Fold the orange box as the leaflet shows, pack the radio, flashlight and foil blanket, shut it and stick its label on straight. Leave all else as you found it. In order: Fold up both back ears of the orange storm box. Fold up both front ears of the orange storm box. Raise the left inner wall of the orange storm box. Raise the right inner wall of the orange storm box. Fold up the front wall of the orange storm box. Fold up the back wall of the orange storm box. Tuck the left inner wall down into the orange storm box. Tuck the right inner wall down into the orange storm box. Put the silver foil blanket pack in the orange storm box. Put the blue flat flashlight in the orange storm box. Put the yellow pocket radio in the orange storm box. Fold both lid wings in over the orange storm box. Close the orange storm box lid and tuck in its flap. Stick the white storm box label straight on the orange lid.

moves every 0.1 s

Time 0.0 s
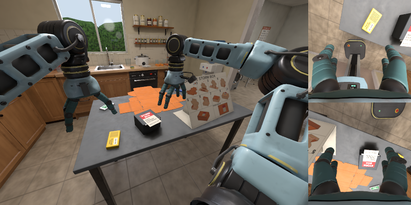C528 R521553356500600500425500434112t519434631i519566631m481566631r481434631e577513306 L448550319500600500575500566112t519566631i519434631m481434631r481566631e438526250 E459529

R500499498 L500500498
R500498498 L500498498
R500495498e499496501 L500495498e501496501
R500490499e499490501 L500490497e500491500
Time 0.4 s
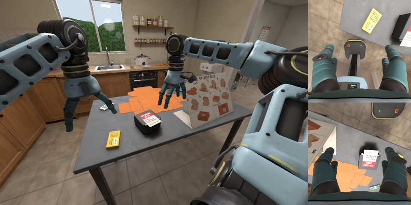C528 R521553356500600500425500434112t519434631i519566631m481566631r481434631e577513306 L448550320500600500575500566112t519566631i519434631m481434631r481566631e439526250 E459529

R500484498e499484501 L500485497e499485500
R500479498e499480501 L500480497e500480500
R500473498e499476501 L500474498e503476501
R500469499e498472501 L500469498e507473501
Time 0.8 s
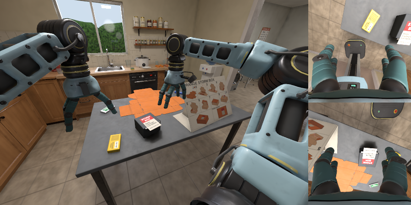C528 R521553356500600500425500434112t519434631i519566631m481566631r481434631e577514306 L448549319500600500575500566112t519566631i519434631m481434631r481566631e439528250 E459529

R500466499e498471500 L500467498e511471502
R500467498e498471500 L500468498e510472501
R500469498e499472500 L500470498e506473501
R500471498e499472501 L500472498e502473501
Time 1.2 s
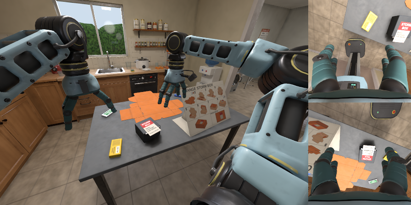C528 R521552356500600500425500434112t519434631i519566631m481566631r481434631e576513305 L448548319500600500575500566112t519566631i519434631m481434631r481566631e441526250 E459529

R500470499e499472501 L500471497e503472501
R500472499e499473501 L500472497e501473500
R500472498e499473501 L500472497e503473501
R500473498e499473501 L500474497e500474501
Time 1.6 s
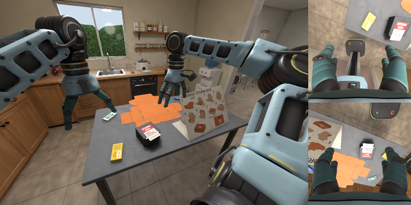C528 R521551356500600500425500434112t519434631i519566631m481566631r481434631e576514305 L448548319500600500575500566112t519566631i519434631m481434631r481566631e441527250 E459529

R500472498e499473501 L500473498e502474501
R500471498e499472501 L500472498e502473501
R500471498e499471501 L500471498e503472501
R500470498e499471501 L500471497e501472500
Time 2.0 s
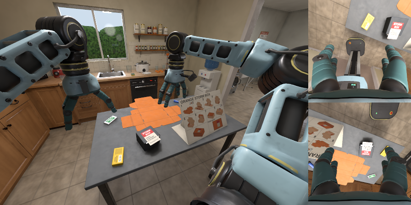C528 R521552356500600500425500434112t519434631i519566631m481566631r481434631e576513305 L448548320500600500575500566112t519566631i519434631m481434631r481566631e442526250 E459529

R500471498e499472501 L500471497e502472500
R500471498e499472501 L500471497e502473500
R500472498e499472501 L500472497e501473500
R500472498e499472501 L500473497e500473500
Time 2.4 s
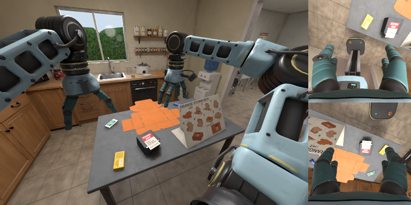C528 R521552356500600500425500434112t519434631i519566631m481566631r481434631e576513305 L448548319500600500575500566112t519566631i519434631m481434631r481566631e442526250 E459529

R500472498e499473501 L500473497e501473500
R499473498e499473501 L500474497e500474500
R500472498e499473501 L500473497e502474501
R500472498e499473501 L500473497e501474501
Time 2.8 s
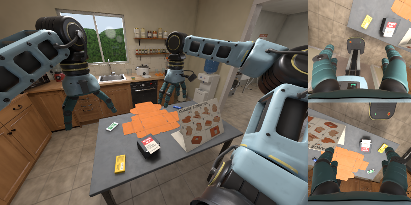C528 R521552356500600500425500434112t519434631i519566631m481566631r481434631e576514305 L448548319500600500575500566112t519566631i519434631m481434631r481566631e441527250 E459529

R500472498e499473501 L500473497e501474501
R500474498e499474501 L500474497e499474501
R500476498e500474502 L499477497e495475500
R500480498e501477502 L499481497e493478500
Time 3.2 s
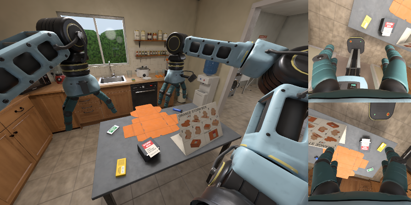C528 R521552356500600500425500434112t519434631i519566631m481566631r481434631e577513305 L448549319500600500575500566112t519566631i519434631m481434631r481566631e440526250 E459529

R500486498e500483502 L499486497e495484500
R500492498
hold
hold
hold
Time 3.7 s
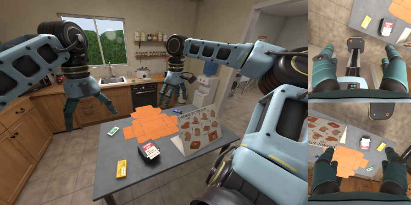C528 R521554356500600500425500434112t519434631i519566631m481566631r481434631e577513305 L448550319500600500575500566112t519566631i519434631m481434631r481566631e438527250 E459529

hold
L500499497 B501499500
B504496498
B509490495
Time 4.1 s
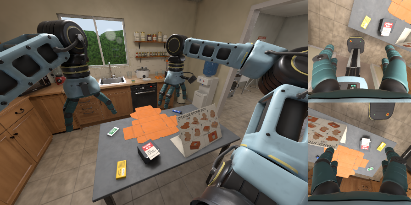C528 R521553356500600500425500434112t519434631i519566631m481566631r481434631e577513306 L448550320500600500575500566112t519566631i519434631m481434631r481566631e439527250 E459529

R500500501 B515484491
B521479488
B526473486
B530468484
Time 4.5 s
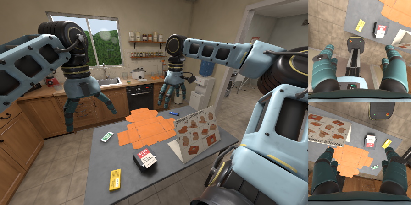C528 R521553356500600500425500434112t519434631i519566631m481566631r481434631e576513304 L448550320500600500575500566112t519566631i519434631m481434631r481566631e439527248 E459529

B534464481
B538460479
B541457477
B544454476
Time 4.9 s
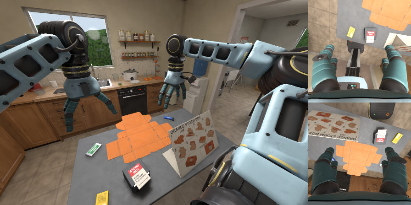C528 R521553356500600500425500434112t519434631i519566631m481566631r481434631e576513303 L448550320500600500575500566112t519566631i519434631m481434631r481566631e439527247 E459529

B546451474
B547449474
B547449473
B548449473
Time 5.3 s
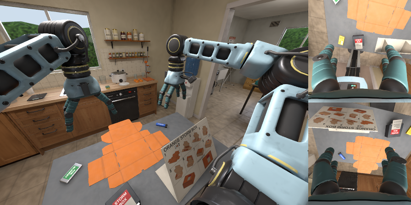C528 R521554356500600500425500434112t519434631i519566631m481566631r481434631e577513305 L448550319500600500575500566112t519566631i519434631m481434631r481566631e439526250 E459529

B548450473
B546451474
B544452475
B542455477
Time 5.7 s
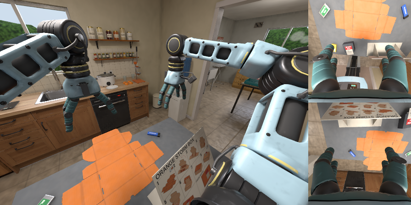C529 R521553355500600500425500434112t519434631i519566631m481566631r481434631e576513302 L448550319500600500575500566112t519566631i519434631m481434631r481566631e438526245 E459529

B540459479
B536462480
B532466482
B527471485
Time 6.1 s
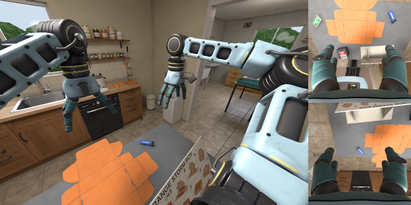C529 R521553355500600500425500434112t519434631i519566631m481566631r481434631e577513304 L448550319500600500575500566112t519566631i519434631m481434631r481566631e438526249 E459529

B523476487
B518482490
B512488493
B506493497
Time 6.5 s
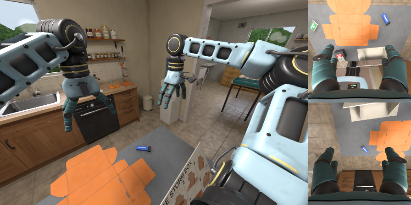C529 R521553355500600500425500434112t519434631i519566631m481566631r481434631e577513304 L448550319500600500575501566112t519566631i519434631m481434631r481566631e438526248 E459529

hold
hold
hold
hold
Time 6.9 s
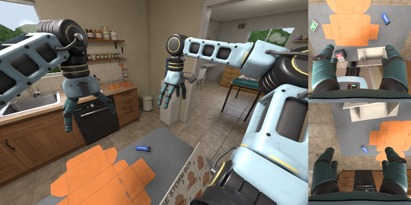C528 R521553355500600500425500434112t519434631i519566631m481566631r481434631e577513306 L448549319500600500575500566112t519566631i519434631m481434631r481566631e438526250 E459529

hold
hold
hold
hold
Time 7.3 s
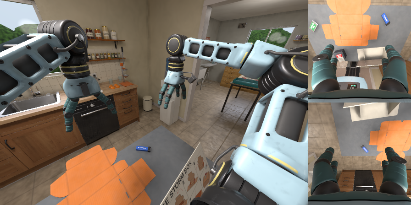C529 R521553356500600500425500434112t519434631i519566631m481566631r481434631e577513305 L448550319500600500575500566112t519566631i519434631m481434631r481566631e439526250 E459529

hold
E507505
E529520
E561542
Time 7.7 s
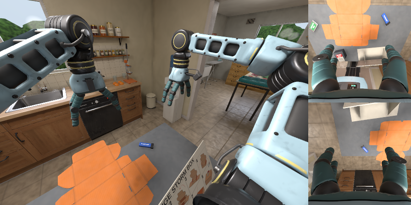C530 R525553355500600500423500436112t519434631i519566631m481566631r481434631e580513303 L451549321500600500577500564112t519566631i519434631m481434631r481566631e440526252 E461530

E593564
E614579
E618581
E603571
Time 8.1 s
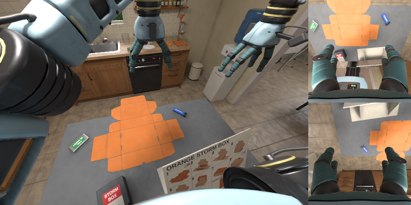C550 R583545331500600500402500481112t519434631i519566631m481566631r481434631e606505259 L502542337500600500598500519112t519566631i519434631m481434631r481566631e459519282 E489550

E571549
hold
hold
hold
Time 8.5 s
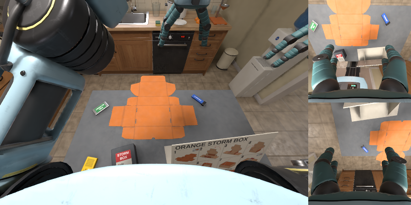C557 R600543316500600500400500499112t519434631i519566631m481566631r481434631e609503241 L521540336500600500600500501112t519566631i519434631m481434631r481566631e469516290 E500557

hold
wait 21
R501500498
R507503498501503502500
R518509496503507505500
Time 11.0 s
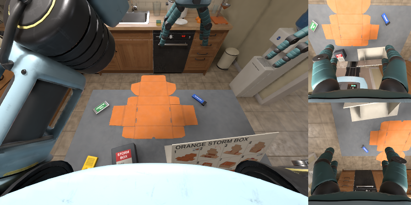C557 R601543316500600500400500500112t519434631i519566631m481566631r481434631e610503241 L522539336500600500600500501112t519566631i519434631m481434631r481566631e469516290 E500557

R530519495505511509500
R538532495506515513500
R539548498506517517500
R531564504505516520500e530563494
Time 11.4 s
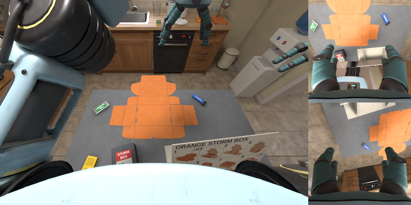C557 R613553315486599507402485515112t519434631i519566631m481566631r481434631e618515236 L522539336500600500600500501112t519566631i519434631m481434631r481566631e469516290 E500557

R514579515503513522500e527574505
R488588528501507522500e521579520
R461591541499502519500e512581538
R439586550497497514500e501578555
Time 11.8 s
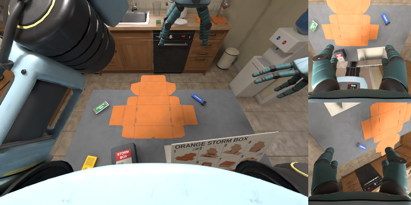C557 R614576321464593513411462525112t519434631i519566631m481566631r481434631e625540241 L522539337500600500600500501112t519566631i519434631m481434631r481566631e468516291 E500557

R423577554495493507500e489563566
R412562553495488500500e478545574
R408546550497485493500e470526576
R413532543500484488500e466512570
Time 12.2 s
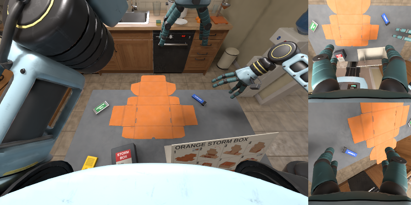C557 R586604340456590502412457518112t519434631i519566631m481566631r481434631e620559263 L522540336500600500600500500112t519566631i519434631m481434631r481566631e468516290 E500557

R424520535503485485500e465501562
R438511528504487485500e468493549
R454505520505490487500e473493537
R471501513504494491500e481494524
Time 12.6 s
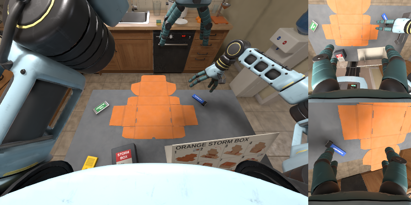C557 R564610351472596498404472502112t519434631i519566631m481566631r481434631e610558281 L522539336500600500600500501112t519566631i519434631m481434631r481566631e469516290 E500557

R484500506e489497513
hold
hold
hold
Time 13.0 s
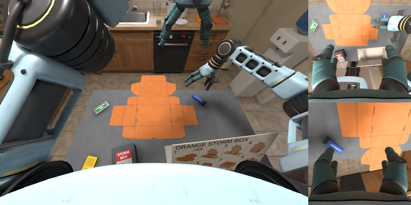C557 R561610353476597500403476499112t519434631i519566631m481566631r481434631e607557284 L522540336500600500600500500112t519566631i519434631m481434631r481566631e469516290 E500557

hold
hold
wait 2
R498498497
hold
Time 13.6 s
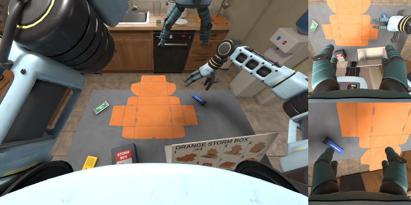C557 R560610352475597500403475499112t519434631i519566631m481566631r481434631e607557284 L522540336500600500600500501112t519566631i519434631m481434631r481566631e469516290 E500557

hold
hold
R496507500t500502500i500498500m500498500r500502500 L485517498499484500500t500498500i500502500m500502500r500497500e471502514
R493514502t500512500i500488500m500488500r500512500 L472536498496469500500t500488500i500512500m500512500r500488500e446504523
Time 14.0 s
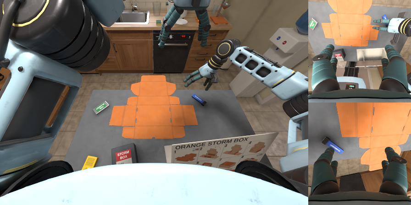C557 R560611353475597500403475499112t519435631i519565631m481565631r481435631e607557284 L520542336500600500600500509112t519565631i519435631m481435631r481565631e466516292 E500557

R490520503500499499500 L461551498494457500500t500488500i500512500m500512500r500488500e433509526
R489522503t500511500i500489500m500489500r500511500 L457555498493453499500t500489500i500511500m500511500r500489500
R490522503t500511499i500490499m500490499r500510499 L459555498493451499500t500489500i500511500m500511500r500489500
R491522502t500511497i500489499m500489499r500511499 L462554498493451500500t500489497i500511499m500511499r500489499
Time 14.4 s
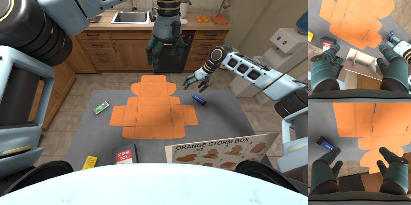C557 R557617354476597499403476498087t519449631i519552631m481552631r481448631e606560285 L509558336502600494585501553088t519551631i519447631m481448631r481552631e445520299 E500557

R492522502t500511492i500489495m500489495r500511495 L465554499493451500500t500489493i500511495m500511495r500489494
R491522502t500516484i500488487m500488487r500512487 L466554501493451500500t500486485i500511488m500511488r500488488
R490522503t500515483i500483482m500483482r500517482 L466554503493452500500t500485483i500517482m500517482r500483482
R490522503t500510490i500486485m500486485r500514485 L466553505494452500500t500488487i500514484m500514484r500486485
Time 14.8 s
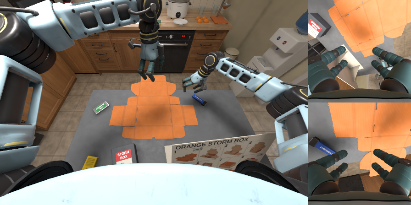C557 R554626355476597499403476498048t519470615i519534619m481534619r481466619e602563287 L496578337508599489536508593049t519531616i519466619m481466619r481534619e429527301 E500557

R490522503t500502499i500493497m500493497r500507497 L466553507494452500500t500498500i500508498m500508498r500493498
R491522502t500502498i500497496m500497496r500503496 L468553508494452500500t500498498i500503496m500503496r500497496
R490522502t500506497i500494498m500494498r500506498 L468552509494452500500t500495497i500507497m500507497r500494497
R491522502t500512493i500484492m500484492r500516492 L468552511494452500500t500487492i500517491m500517491r500483491
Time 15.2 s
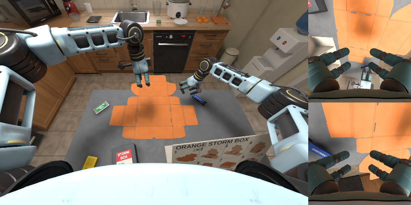C557 R551634356476597499403476498036t519474612i519526614m481526614r481474614e599567289 L486597340515598488481515597036t519526612i519474614m481474614r481526613e418534300 E500557

R490522502t500501499i500498498m500498498r500502498 L467553512494452500500t500499499i500502499m500502499r500498499
R491522503t500496501i500504499m500504499r500496499e486507507 L467553514494451500500t500504501i500496499m500496499r500504499
R491522503i500508501m500508501r500492501e486507507 L466553516494451501500
R491522503 L465553517494452501500r500505500
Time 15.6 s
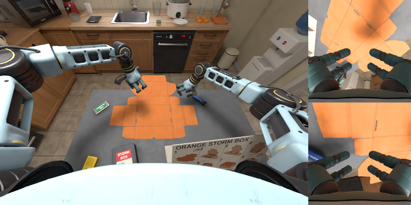C557 R549641358476597499403476498036t519474612i519526612m481526612r481474612e595570291 L477612345520597490437521575036t519527612i519475612m481475612r481525612e411541298 E500557

R492523502 L464553518495452500500
R493523502 L463553519495452500500i500499500m500499500
R495523501 L461553520495452500500
R495523500 L460554520495454500500
